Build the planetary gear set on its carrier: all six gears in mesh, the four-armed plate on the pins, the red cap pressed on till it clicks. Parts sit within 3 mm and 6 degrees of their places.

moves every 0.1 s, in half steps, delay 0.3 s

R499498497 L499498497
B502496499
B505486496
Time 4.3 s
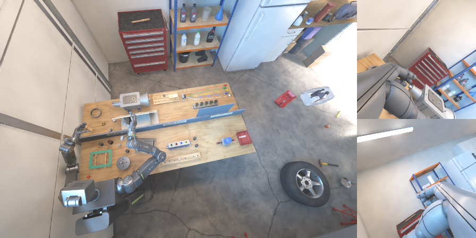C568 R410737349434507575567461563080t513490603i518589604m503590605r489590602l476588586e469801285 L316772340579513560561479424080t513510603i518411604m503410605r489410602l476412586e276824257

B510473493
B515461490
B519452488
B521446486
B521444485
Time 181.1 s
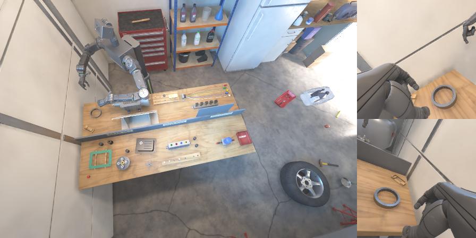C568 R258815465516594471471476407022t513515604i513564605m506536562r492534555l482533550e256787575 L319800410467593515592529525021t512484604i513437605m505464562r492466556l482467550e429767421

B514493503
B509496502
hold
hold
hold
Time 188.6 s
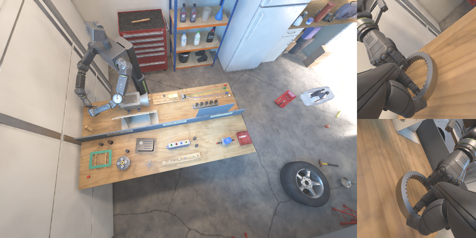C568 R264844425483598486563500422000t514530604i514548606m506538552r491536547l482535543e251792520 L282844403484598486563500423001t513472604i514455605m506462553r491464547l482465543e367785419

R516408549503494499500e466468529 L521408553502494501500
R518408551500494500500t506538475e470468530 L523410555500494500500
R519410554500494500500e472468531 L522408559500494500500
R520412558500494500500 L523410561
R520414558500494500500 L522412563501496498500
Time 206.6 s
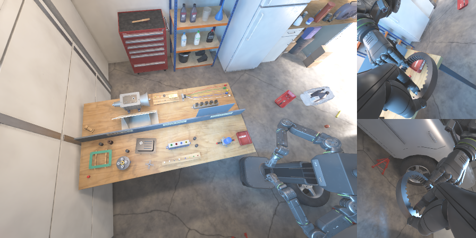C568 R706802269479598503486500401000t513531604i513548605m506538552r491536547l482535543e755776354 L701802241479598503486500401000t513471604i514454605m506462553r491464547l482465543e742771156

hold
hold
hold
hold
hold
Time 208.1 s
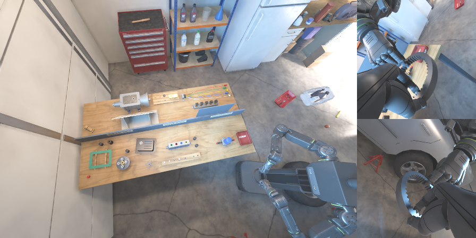C568 R686802257479598504482500402000t513531604i513548605m506538552r491536547l482535543e740777339 L681802230479598504482500402000t513471604i514454605m506462553r491464547l482465543e721771143

B554542487
R503496499 B553541487
B552540487
B549538488
B545535489
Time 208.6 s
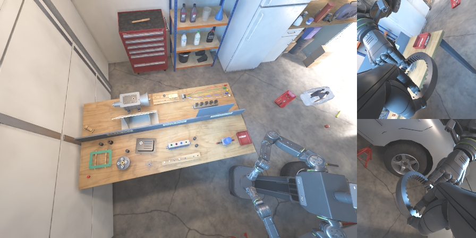C568 R656802244480598505477500403000t513531604i513548605m506538552r491536547l482535543e715777324 L650803217480598505477500403000t513471604i514454605m506462553r491464547l482465543e686771128

B540531490
B535526491
B528521493
B521516495
B513511496
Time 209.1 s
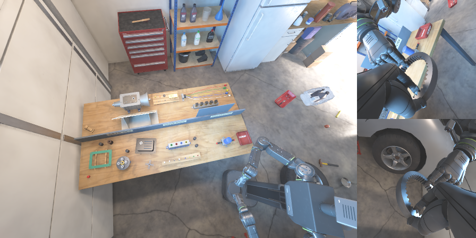C568 R630802233480598506473500404000t513531604i513548605m506538552r491536547l482535543e692776310 L622803206480598506473500404000t513471604i514454605m506462553r491464547l482465543e654771116

B506505498
B502501500
B503500500
B507502499
B511503498
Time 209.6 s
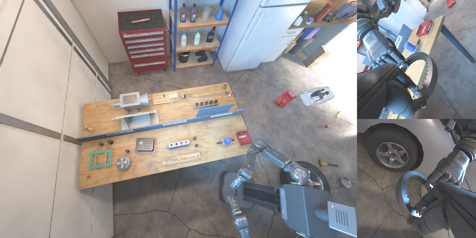C568 R622802230480598506471500404000t513531604i513548605m506538552r491536547l482535543e683776306 L613802204480598506471500404000t513471604i514454605m506462553r491464547l482465543e641771112

B514504497
B516504497
B519505496
B522506496
B525506495
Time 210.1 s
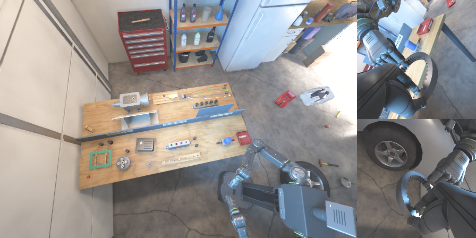C568 R616802231480598506471500404000t513531604i513548605m506538552r491536547l482535543e678776305 L608803204480598506471500404000t513471604i514454605m506462553r491464547l482465543e636771112

B528507495
B531508495
B533509494
B535509493
B538509493
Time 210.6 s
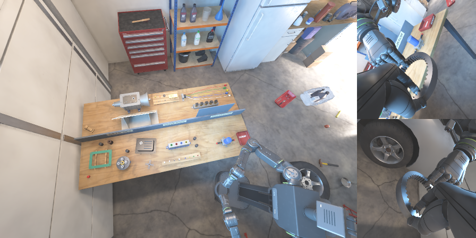C568 R604802233480598506469500405000t513531604i513548605m506538552r491536547l482535543e667776306 L595802206480598506469500405000t513471604i514454605m506462553r491464547l482465543e622771113

Lt503464478i509539468 B541510493
B543511493
Rt506536477i510460469 B545511492
B546512491
B548512491
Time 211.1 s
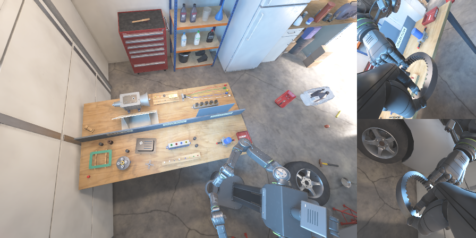C568 R584802235480598507466500406000t513531604i513548605m506538552r491536547l482535543e649776306 L574802209480598507467500406000t513471603i514454605m506462553r491464547l482465543e599771115

B550513491
B552513491
B553513490
B555513490
B556514490
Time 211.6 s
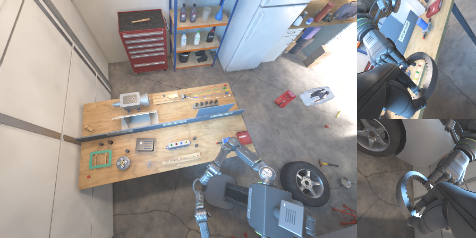C568 R558802239480598508463500407000t513531604i514548605m506538552r491536547l482535543e627776308 L547802213480598508464500407000t513471603i514454605m506462553r491464547l482465543e570771118

B557514490
B557514489
B558515489
B559515489
B559515490
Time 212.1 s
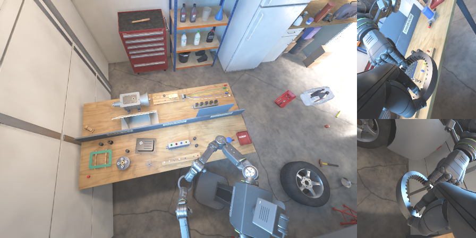C568 R528802245481598508460500408000t513531604i514548605m506538552r491536547l482535543e600776311 L516802219481598508460500408000t513471603i514454605m506462553r491464547l482465543e536771124

B559515490
B559515489
B559514489
B559514489
B559515489
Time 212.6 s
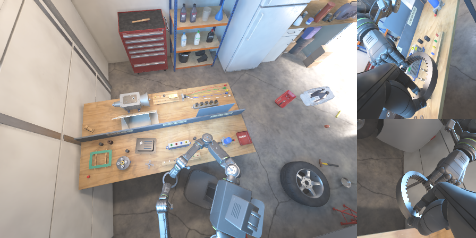C568 R497802252481598509456500410000t513531604i514548605m506538552r491536547l482535543e571776315 L484802227481598509456500410000t513471603i514454605m506462553r491464547l482465543e500771130

B558515490
B557514490
B556514490
B554514490
B553513490
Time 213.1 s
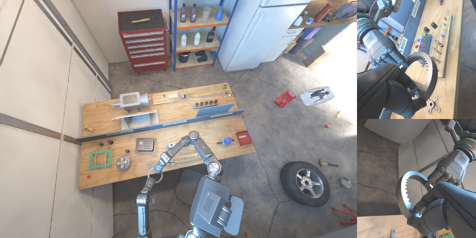C568 R466802260482598510452500412000t513531604i514548605m506538552r491536547l482535543e543776320 L453802236482598510453500412000t513471603i514454605m506462553r491464547l482465543e464771139

B552513490
B551513491
B549512491
B547512492
B545512492
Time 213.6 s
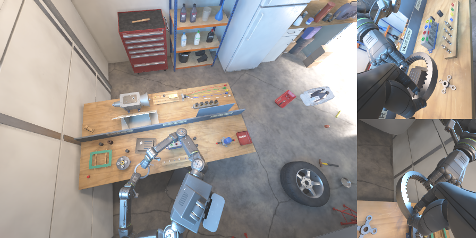C568 R439802269482598510449500414000t513531604i514548605m506538552r491536547l482535543e518776327 L424802245482598511449500414000t513471603i514454605m506462553r491464547l482465543e432771148

B544511492
B541510492
B539510493
B536509494
B534508494
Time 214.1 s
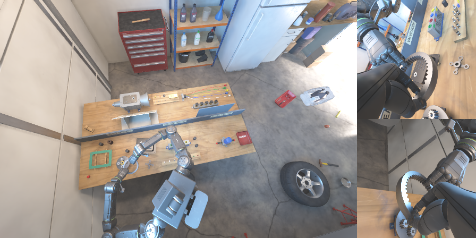C568 R415802277482598511446500416000t513531604i514548605m506538552r491536547l482535543e495776332 L400802254482598511447500415000t513471603i514454605m506462553r491464547l482465543e404771157

B531508494
B529507494
B526507495
B523506496
B520505497
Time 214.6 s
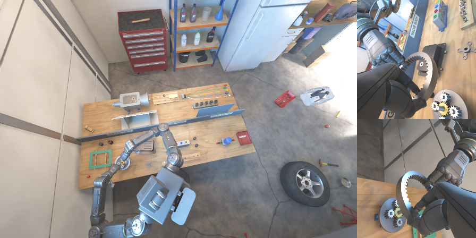C568 R398802284483598511444500417000t513531604i514548605m506538552r491536547l482535543e479776337 L382802261483598512445500417000t513471603i514454605m506462553r491464547l482465543e383771164

B517504497
B514504497
B511503498
B508502499
B505501499
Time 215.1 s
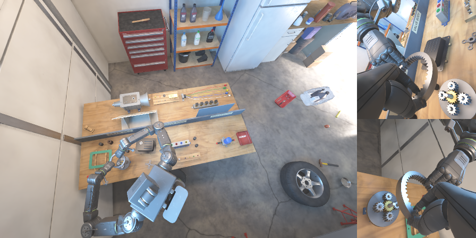C568 R387802288483598512443500418000t513531604i514548605m506538552r491536547l482535543e469776341 L371802265483598512443500418000t513471603i514454605m506462553r491464547l482465543e370771169

hold
hold
hold
R500520492499500497500 L500520492498500499500
R496546484497500497500 L496546484497500497500
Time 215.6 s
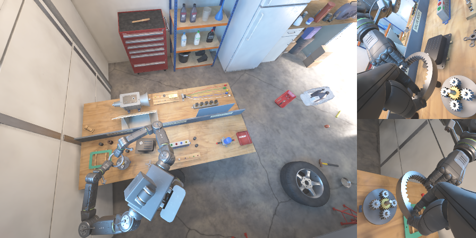C568 R384802290483598512443500418000t513531604i514548605m506538552r491536547l482535543e465776342 L368802267483598512443500418000t513471603i514454605m506462553r491464547l482465543e366771171

R494570479495498494500 L496570480495498494500
R496580480495498494500 L496580478494498494500
R496586484494498494500 L499584483494498494500
R500586487494498494500 L502586486494498494500
R500586492 L503586490494498494500
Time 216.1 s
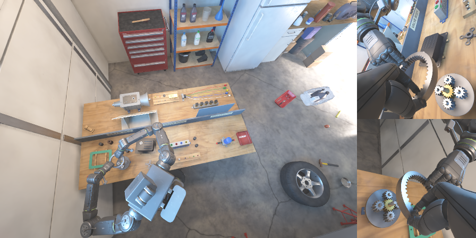C568 R384810287485598510443500418000t513531604i514548605m506538552r491536547l482535543e465779340 L368810265485598510444500417000t513471603i514454605m506462553r491464547l482465543e367773169

R502584494495500494500 L502584492
R501578496 L501578496496500499500
R503568497 L503568497
R505544497 L505544497
R504520499
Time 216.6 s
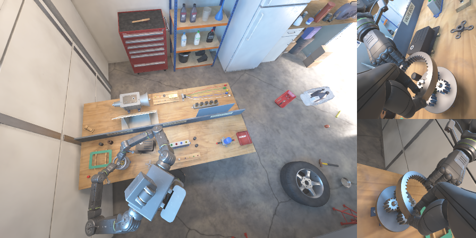C568 R383829285489599506444499417000t513531604i514548605m506538552r491536547l482535543e466787336 L367829262489599506445499417000t513471603i514454605m506462553r491464547l482465543e370780169

R503504499
L503500499
hold
hold
hold
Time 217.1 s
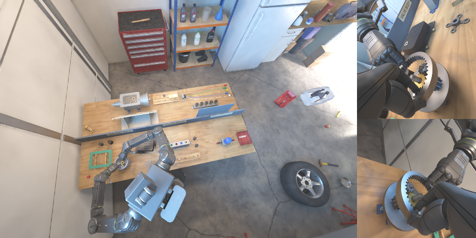C568 R383836285490599505444498417000t513531604i514548605m506538552r491536547l482535543e467790334 L368836262489599506445499417000t513471603i514454605m506462553r491464547l482465543e372784169

hold
L502496501
R502496501
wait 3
R503498499 L503498499
R501502498 L503502499
R501506498 L503506499
R501508498502498501500 L503508499
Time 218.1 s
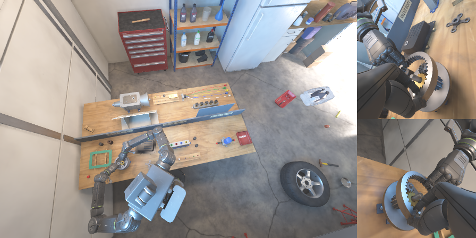C568 R383837285490599505444498417000t513531604i514548605m506538552r491536547l482535543e467790334 L367837262489599506445499417000t513471603i514454605m506462553r491464547l482465543e372784170

R503508499 L503510499
R503510499 L503510499
R503510499 L503510499
R503510499 L503510499
R503510499 L504510499
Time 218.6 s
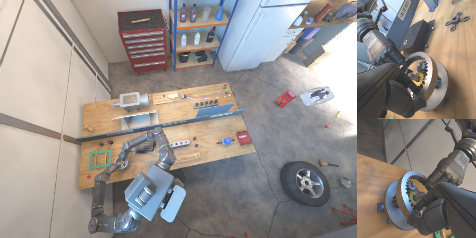C568 R383839285490599506445499417000t513531604i514548605m506538552r491536547l482535543e466791333 L367839262489599506445499417000t513471603i514454605m506462553r491464547l482465543e373784170

R503510499 L504510499
R503510499 L504510499
R503510499 L503510499
R503510499 L503510499
R503510499 L503510499
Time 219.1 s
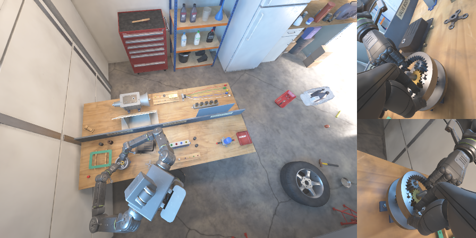C568 R383841285489599506445499417000t513531604i514548605m506538552r491536547l482535543e466792332 L367841262489599506445499417000t513471603i514454605m506462553r491464547l482465543e373786170

R503510499 L503510499
R503510499 L503510499
R503510499 L503510499
R503510499 L503510499
R503510499 L503510499
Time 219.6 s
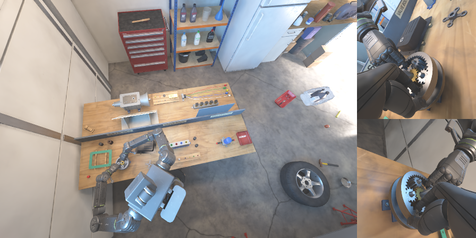C568 R383844285490599506445499417000t513531604i514548605m506538552r491536547l482535543e467793332 L367844262489599506445499417000t513471603i514454605m506462553r491464547l482465543e374787171

R502510501 L503510499
R502510501 L503510499e498500506
Le498498506
R503504499500500500500 L503504499
R502496501 L502496501
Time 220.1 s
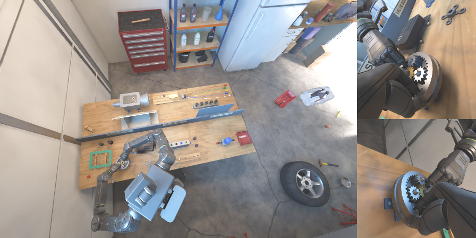C568 R383847285489599506445499417000t513531604i514548605m506538552r491536547l482535543e467794331 L367847262489599506445499417000t513471603i514454605m506462553r491464547l482465543e374788171

hold
hold
hold
R503496499
hold
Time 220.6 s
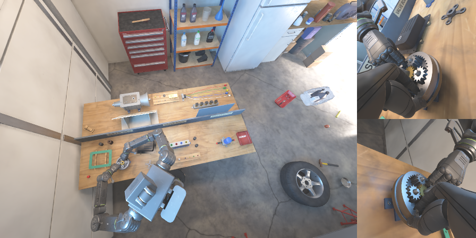C568 R383847285489599505445499417000t513531604i514548605m506538552r491536547l482535543e467794331 L367847262489599506445499417000t513471603i514454605m506462553r491464547l482465543e374787171

R503498499t503524489i506472485 L503498499500500500500t501477490i505527485
Rt500504499i501495499 Lt500496499i501505498
R503496499t500499500i500501500 L503496499t500501500i500499500
Rt500499500i500502500 Lt500501500i500498500
Rt500499499i500501499 Lt500501499i500499499
Rt500499499i500501499 Lt500501499i500499499
Rt500494500i499505499m500499502r500499502l500499502 Lt500505500i499495500m500500502r500500501l500500501
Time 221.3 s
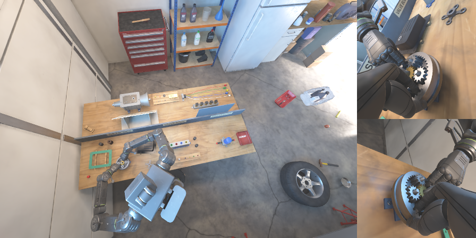C568 R383847285489599506445499417003t513529604i513551606m506538552r491536547l482535543e467794331 L367847262489599506445499417003t513473604i514451606m506462553r491464547l482465543e374787171

Rt500493500i499505499m500499503r500499503 Li499494500m500500504r500501503l500501503
R503498499t500495501m500499507r500498506l501498505 L503496499t500503501i499494500m500501503r500502507l501502505
R503476499t500499501i500501501m499500507r500500504l500500503 L503476499i500498500m500501506l500501503
R503450499t500497501i500503501m500500503r500500502l500500502 L503450499500498500500t500501500i500498500m500500504r500500503
R503434503496506501500t500492500i500508500m500500502r500500502l500500501 L503430499499494496500t500507500i500493500r500500502l500500501
